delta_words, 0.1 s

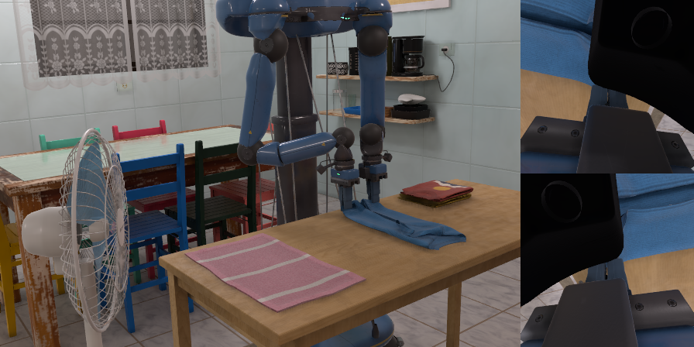R 265 528 1808, 3 100 -5, 50 -6 -86, 8. L 369 528 1869, 3 100 -5, -50 6 86, 7. Base. Camera 1348, -1 22 98, 100 4 0

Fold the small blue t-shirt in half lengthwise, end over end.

R right 3 up 20 near 5 tipnear 3 tipright 2 close 1 L right 2 up 20 near 5 tipnear 3 tipright 2 close 1 B500500500
